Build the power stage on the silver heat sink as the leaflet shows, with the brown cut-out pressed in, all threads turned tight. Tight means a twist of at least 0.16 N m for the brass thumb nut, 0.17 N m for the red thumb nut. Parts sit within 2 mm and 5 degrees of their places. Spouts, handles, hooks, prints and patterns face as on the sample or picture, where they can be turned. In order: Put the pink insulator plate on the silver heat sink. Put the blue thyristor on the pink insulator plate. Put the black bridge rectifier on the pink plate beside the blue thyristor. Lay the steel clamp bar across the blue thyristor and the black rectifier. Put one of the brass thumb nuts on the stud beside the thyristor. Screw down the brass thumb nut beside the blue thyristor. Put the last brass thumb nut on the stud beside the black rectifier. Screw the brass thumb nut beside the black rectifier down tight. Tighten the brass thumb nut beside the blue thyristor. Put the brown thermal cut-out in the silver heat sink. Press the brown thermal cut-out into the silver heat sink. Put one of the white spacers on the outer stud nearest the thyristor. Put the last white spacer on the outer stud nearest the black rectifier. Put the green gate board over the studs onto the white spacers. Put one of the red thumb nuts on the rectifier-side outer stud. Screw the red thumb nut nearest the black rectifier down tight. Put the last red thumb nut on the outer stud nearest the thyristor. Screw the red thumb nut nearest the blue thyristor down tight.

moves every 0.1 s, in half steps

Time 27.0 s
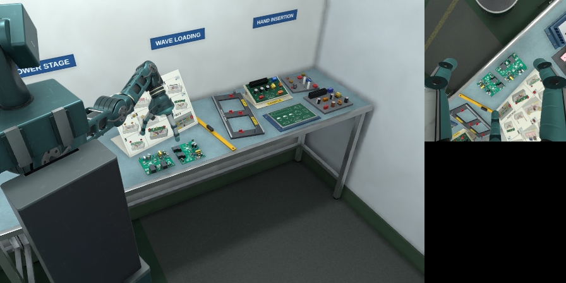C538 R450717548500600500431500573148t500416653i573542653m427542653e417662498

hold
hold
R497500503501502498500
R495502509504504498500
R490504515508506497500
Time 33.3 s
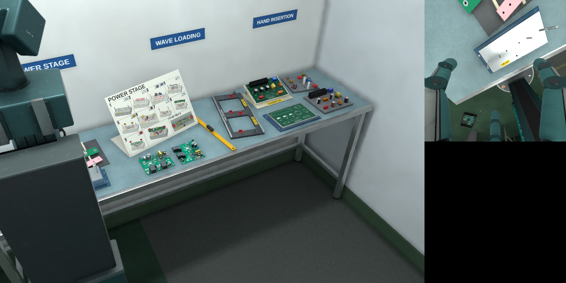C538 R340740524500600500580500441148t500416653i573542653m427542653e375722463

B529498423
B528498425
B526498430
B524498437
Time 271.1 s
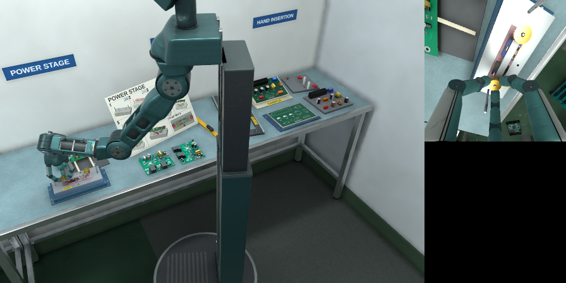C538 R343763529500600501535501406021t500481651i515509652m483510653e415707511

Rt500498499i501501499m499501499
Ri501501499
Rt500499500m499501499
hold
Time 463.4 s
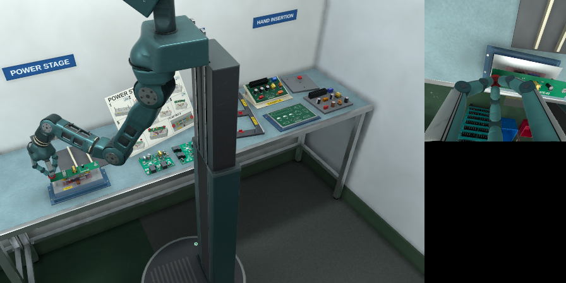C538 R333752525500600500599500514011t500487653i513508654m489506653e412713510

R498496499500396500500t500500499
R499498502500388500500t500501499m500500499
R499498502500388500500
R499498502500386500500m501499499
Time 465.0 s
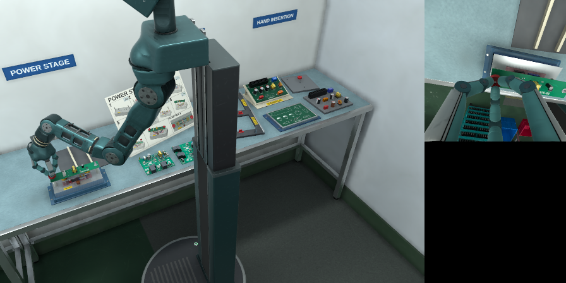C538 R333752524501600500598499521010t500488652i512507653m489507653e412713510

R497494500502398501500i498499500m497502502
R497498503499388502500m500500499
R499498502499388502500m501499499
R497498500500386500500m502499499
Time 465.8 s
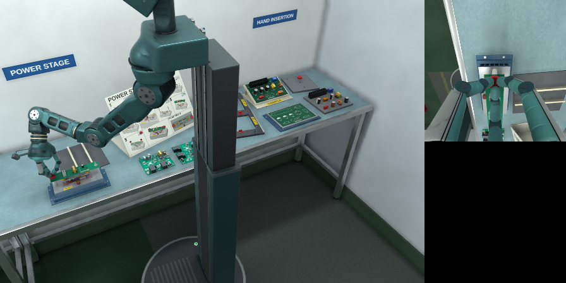C538 R333753524500600501515499599008t500488652i511506653m489506652e396699519

R504516501500606500500t500499500
R503516500500616500500
R501516498500616500500i500500499
R501514498500616500500t500499501m498501501
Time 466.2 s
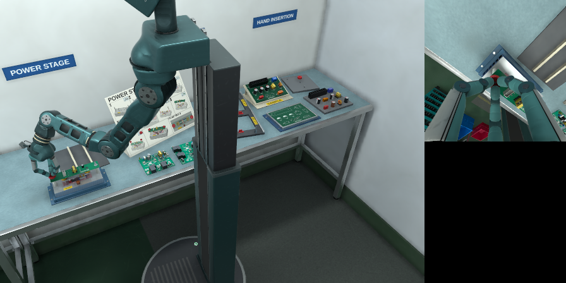C538 R333753525500600501583500556008t500488652i512507653m490506652e407709515

R500508497500614500500
R497500497500600500500
R497496497500524503500m497502501
R498494499500440503500t500498501i498499499
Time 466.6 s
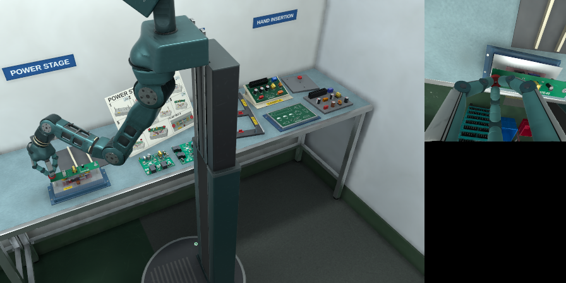C538 R333752524500600500598500521011t500487653i513508653m488507653e412713510

R499494502502396501500i497498499m499501500
R497496503500388500500t500501500m501500500
R499500502500388500500t500501500i499500500
R497500500500388500500
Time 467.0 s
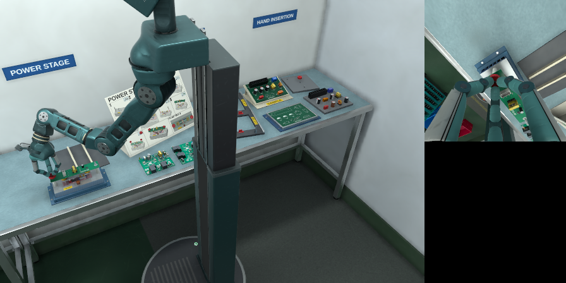C538 R333752525500600501551499586009t500487653i511506652m488507653e405707516

R497504500500388500500
R498506499497402500500
R501512498497480500500
R502516501500564500500
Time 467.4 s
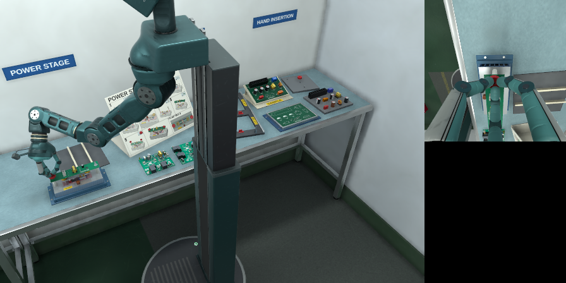C538 R333753525500600500515500599008t500488653i510506652m489506652e396699519

R504516501500606500500
R504516498500614500500i501501501
R503516497500616500500
R501514496500616500500i502501501
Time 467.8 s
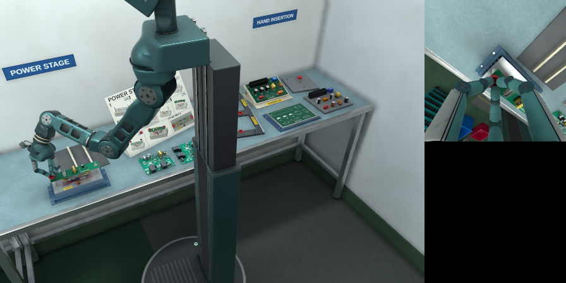C538 R333753525500600501583500556007t500487653i510506652m490506652e407709515

R500508497500616500500t500500499
R497500497499600502500i502501502m498501502
R495496496499522502500i502501502
R497494497502438501500
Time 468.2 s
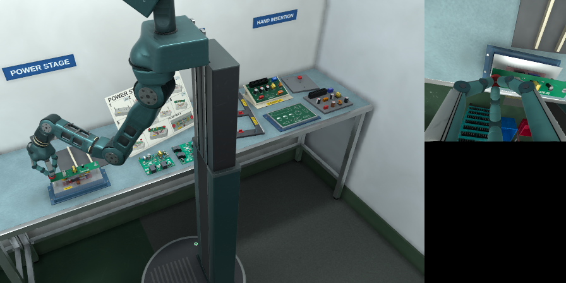C538 R333752524501600500599499514010t500487652i512507653m489507653e411713510

R499496502502398501500
R499496504499390502500i500500499m500500499
R499498502499388502500t500500501i499499499m501500499
R497500500500386500500
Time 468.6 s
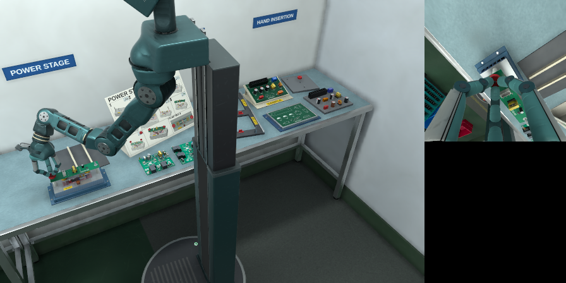C538 R333752525500600501559499581010t500487652i512507653m489507653e405707516

R497504500500388500500
R498506499498404499500
R501512498498480499500
R503516500500564500500
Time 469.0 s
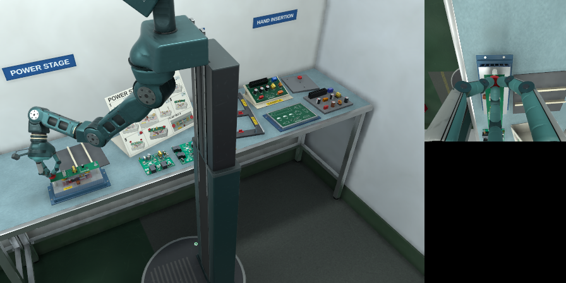C538 R333753524500600500515500599008t500488652i511506653m489506652e396699519

R504516501500606500500
R504516501500614500500
R503516500500616500500t500498501
R501514498501616498500t500497501
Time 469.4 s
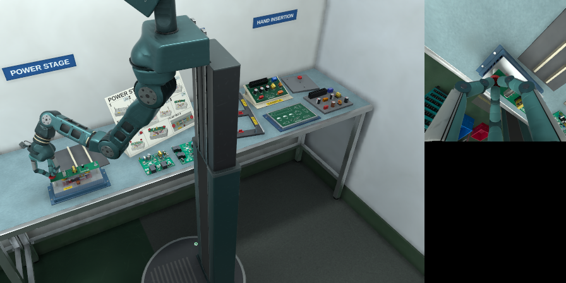C538 R333753525500600500576500565008t500489652i512507653m490506652e407709515

R501508498501616498500
R498502499502608501500m498501501
R497500497500570503500t500497501
R496500499500528503500t500496502i499499499m498501502
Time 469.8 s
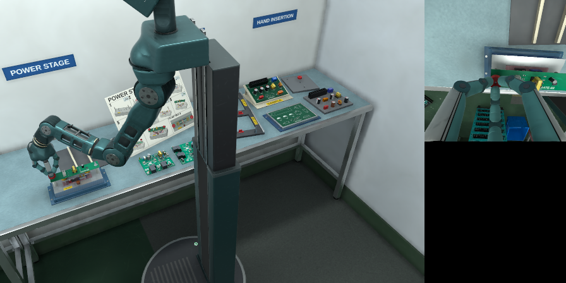C538 R333753525500600500600500500010t500487652i513507653m489506652e412713509

Rt500499501
Rt500501500i497498498
R498500499502494501500t500502499
R500498497500454500500
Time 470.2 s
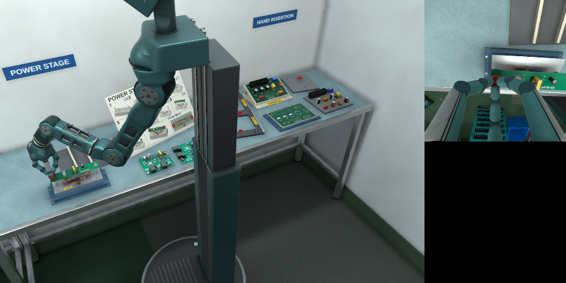C538 R333752524500600501600500504009t500487653i510506652m489506653e412713509

R500496500500412500500i500500501
R499496502500392500500m499501500
R499496502499388502500m500500499
R499498502499386502500
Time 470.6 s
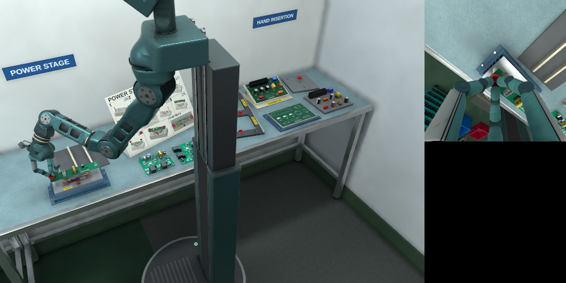C538 R333752524500600501567500574009t500487652i511506653m488507653e407709515

R497500500500388500500
R497504500500388500500
R498506499498402499500
R500512500498480499500
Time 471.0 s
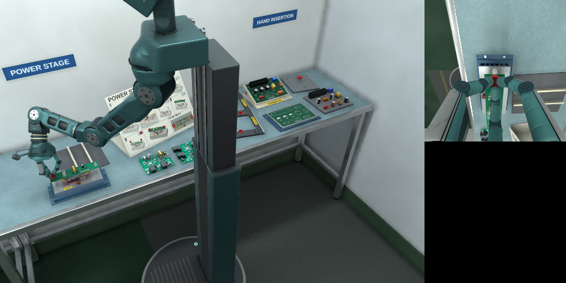C538 R333753524500600500502500600009t500487652i510506653m489507652e396698519

R503516500500564500500
R506516500500606500500i502501500
R506516500500616500500
R504516498500616500500m500500501
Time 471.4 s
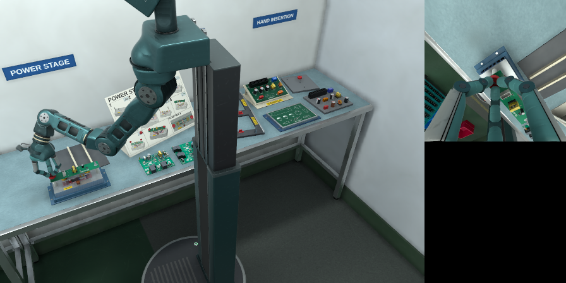C538 R333753525500600501569499572009t500487653i511506651m490506651e405707516

R503514497500616500500t500501500
R500508497499616502500
R497500497499600502500i501501502m499501502
R495496496500522503500m498501502
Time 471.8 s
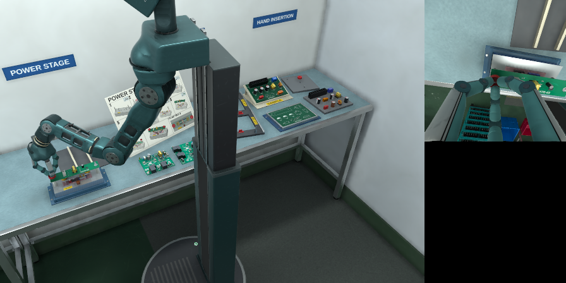C538 R333753525501600500600499509009t500487653i512507653m490506653e412713510

R497494497502438501500
R499496502500396500500
R497496503499390502500m500500499
R499498502499388502500i499500499
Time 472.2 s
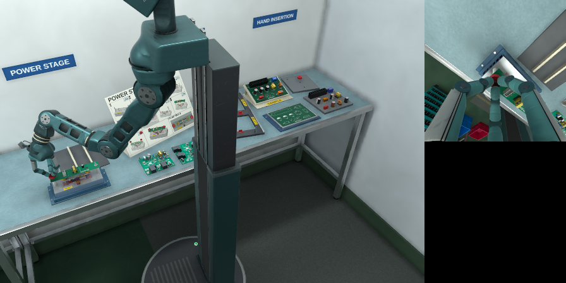C538 R333752524500600501568499574010t500487653i512507653m489506653e407709515

R499500502500386500500
R497502500500388500500
R498506499498404499500
R501512498498480499500
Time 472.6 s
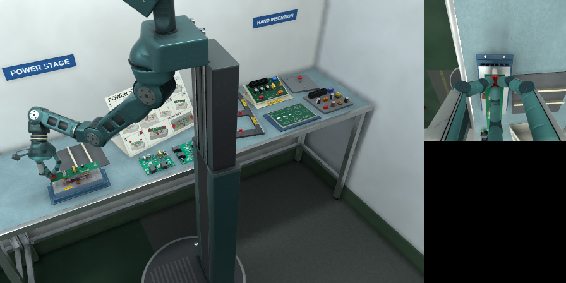C538 R333753524500600501505499600009t500487653i511506652m489506652e396698519

R503514500500564500500
R506514500502606501500
R504514498500614500500
R501514498500614500500m498501502
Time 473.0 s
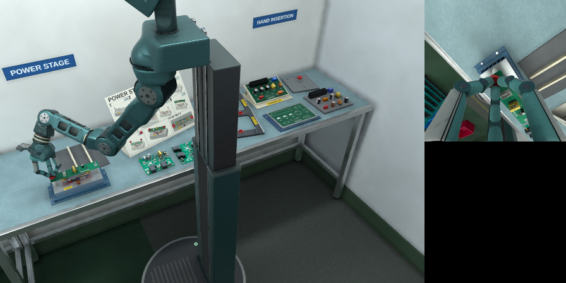C538 R333753525500600501569499572008t500487652i512507653m491505651e405707516

R501512498500616500500m497502502
R500506497500616500500m497502503
R497500497500600503500
R497496497500522503500i499499500m496502503
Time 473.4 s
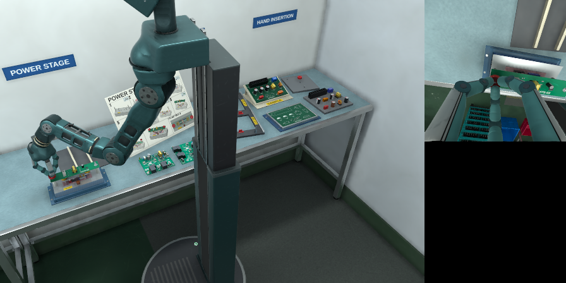C538 R333753525500600500600500509009t500487652i512507653m490506652e412713510

R497494497502438501500
R497494500500398500500m497502502
R497496503499390502500m499501500
R497498503499388502500m501499499
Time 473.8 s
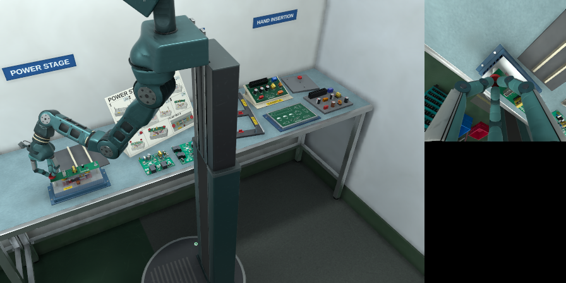C538 R333752525500600500568499574010t500487653i511506653m487507654e407709515

R497500500500386500500
R497504500500388500500m501499499
R498506499500404500500
R501512498500480500500
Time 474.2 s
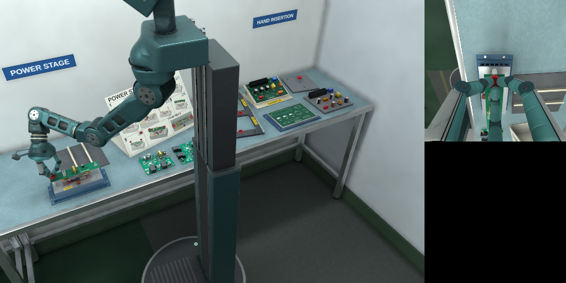C538 R333753524500600501503499600009t500488652i511506653m489506653e396698519

R503516500500564500500
R506516500500606500500t500499500
R506516500500614500500
R503516500500616500500t500498501
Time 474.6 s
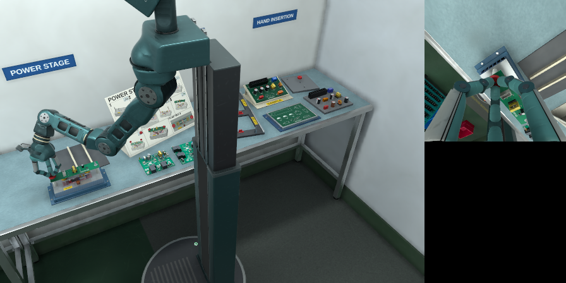C538 R333753525500600501569500573008t500488651i511507653m490506652e405707516

R501514498500616500500m498501501
R500508497500616500500
R498500499500600500500t500497502
R497496497502522501500i499500499m497502502
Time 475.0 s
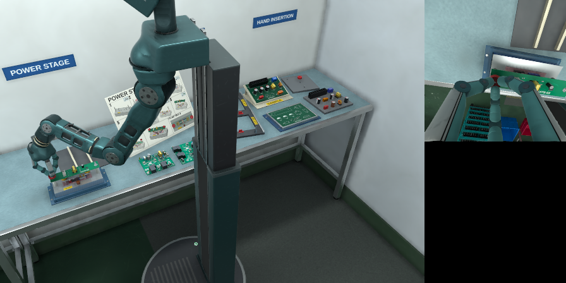C538 R333753525501600500600499509010t500487652i512507653m489506652e412713510

R497494497502440501500t500497502m498501501
R497494500499398502500t500501500i498499498
R497496503499388502500m501500500
R499498502500386500500i499500500
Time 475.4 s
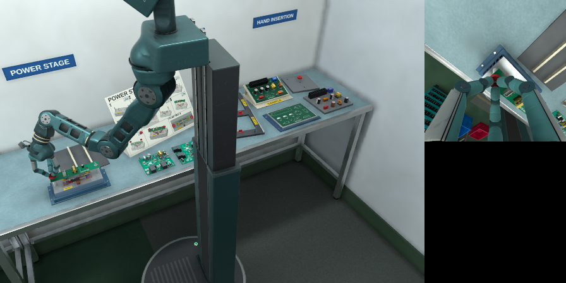C538 R333752525500600501567499574009t500487653i511506652m488507653e407709515

R499500502500386500500i500500501
R499504502500388500500
R498506499498404499500
R501510498498482499500
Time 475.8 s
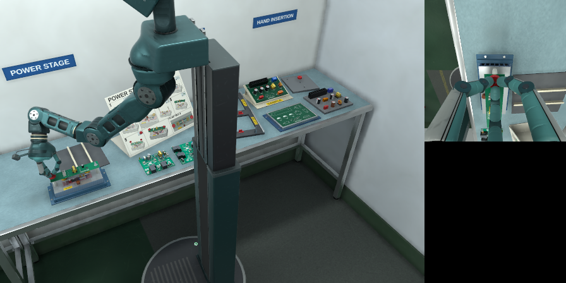C538 R333753524500600501502499600009t500487653i511506653m489506653e396698519

R502516501500564500500
R504516498502604501500
R503516497500614500500
R503516497499616502500t500501499
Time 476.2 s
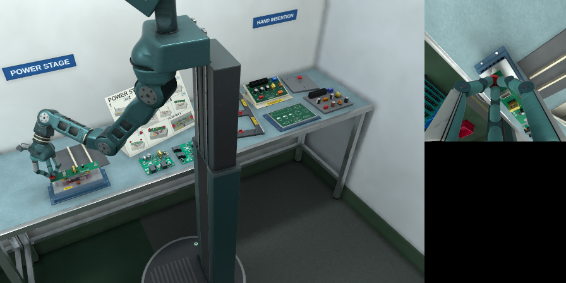C538 R333753525500600501569499572009t500487653i511506653m490506652e405707516

R501514496499616502500m498501501
R498508496500616500500
R495500496500600500500i500500499m498501502
R495496496500522503500
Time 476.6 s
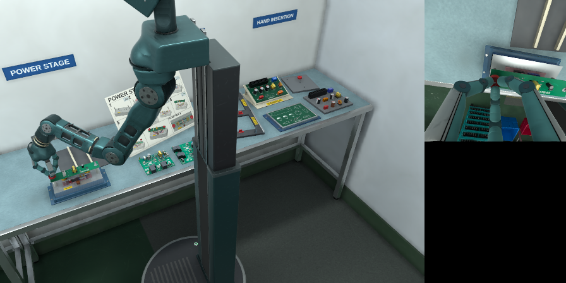C538 R333753525501600500600499510010t500487652i513507653m490506652e412713510

R497494497500440503500m497501502
R497494500500398500500
R499496502500388500500m499501500
R499498502499388502500m501500499
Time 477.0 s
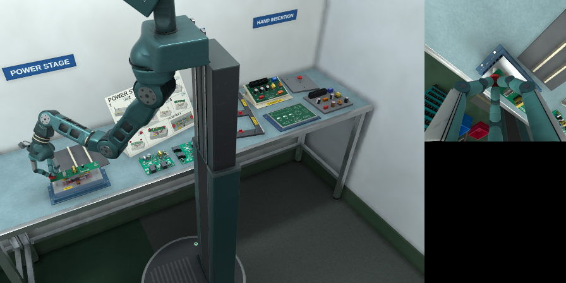C538 R333752524501600501567499574010t500487652i511507652m488507653e407709515

R497500500499388502500
R497504500500388500500
R499506502500394500500
R500504500497432500500
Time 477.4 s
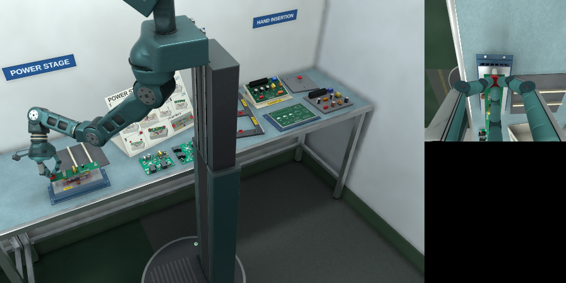C538 R333753524500600501502499600010t500487652i511507652m489506652e396698519

hold
R500500500500498500500
hold
R500502500500508500500
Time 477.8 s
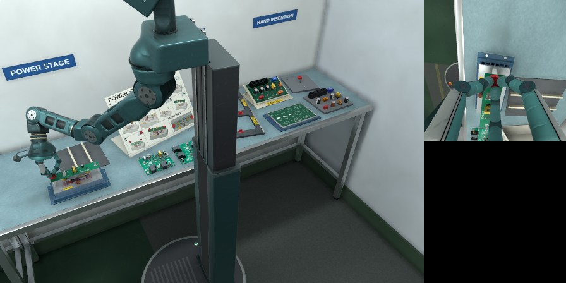C538 R333753524500600500492500600009t500487652i511507652m489506652e394696520

R500510500502546501500
R503516500502588501500
R504516498500610500500i500500501
R503514497498614499500
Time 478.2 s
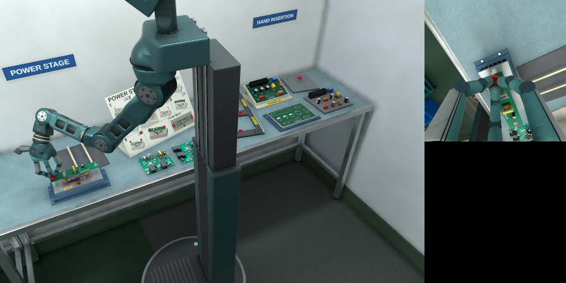C538 R333753525500600501553500585009t500486652i511507653m490506651e402705517

R500514497498614499500m499501502
R500512497500614500500
R500506497502616501500t500501500
R497500497502600501500i499500499m498501502
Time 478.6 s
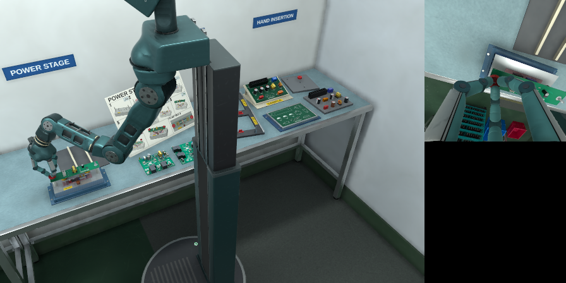C538 R334753525501600500598499518009t500487653i512507653m491505651e411712511

R494496498500522503500m497502503
R496494499500438500500
R498494499500396500500
R499496502500388500500
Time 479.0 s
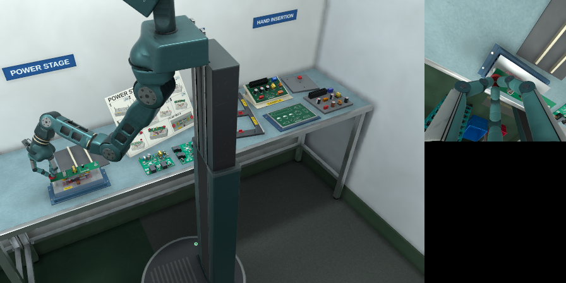C538 R333752524501600501587499549010t500488652i511506652m488507654e409711513

R499498502499386502500m501500499
R499500502499386502500
R499504502500388500500m501499498
R498506499500404500500
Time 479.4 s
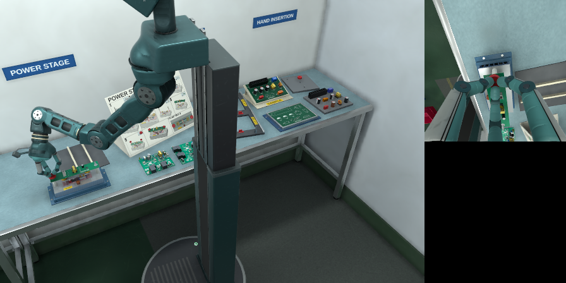C538 R333753525500600501512499599009t500488652i511506652m489506653e399701519

R500512497500480500500
R503516500500564500500t500499500
R504516501500606500500
R504516501500614500500t500498501m499501501
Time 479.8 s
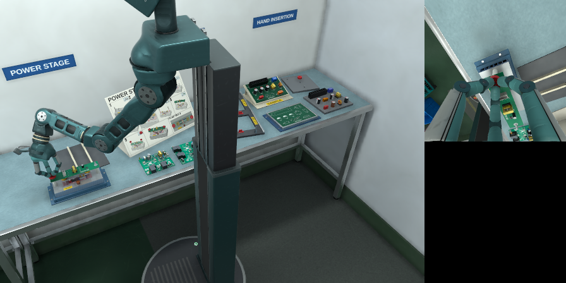C538 R333753525499600501552500585008t500489651i512507652m490506651e402704517

R503514500500616500500t500498502i499500500m498501502
R501514498498616499500
R501508498500616500500t500497502m497502502
R500500497500600500500
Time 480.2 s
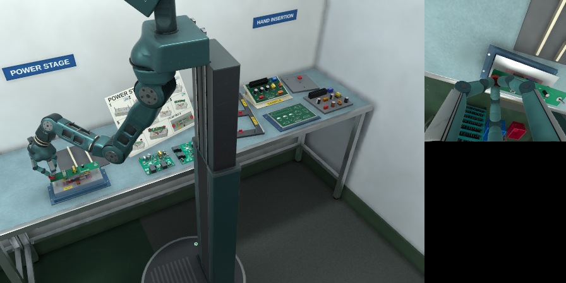C538 R333753525500600500598500519008t500489652i512507653m490506652e411712511

R497496497500522500500t500496502
R496494499502438501500i498499500m497502502
R497496500502398501500t500501500i497498499m499501501
R499496502500388500500m501500499
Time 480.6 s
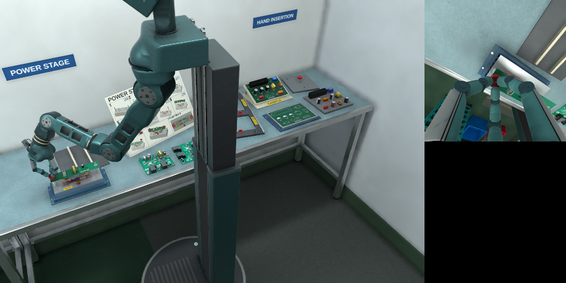C538 R333753524501600501581499558011t500486653i511506653m487507654e409711513

R499498502500388500500i500500499
R499500502499388502500
R499504502500388500500t500500499i501500500
R498506499500402500500
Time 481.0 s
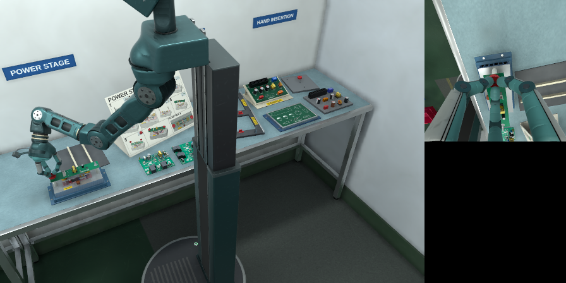C538 R333753525500600501512499599009t500487652i511506652m489507652e399701519

R501510498498480499500
R503514500500564500500
R503514500500606500500
R503514497499616502500
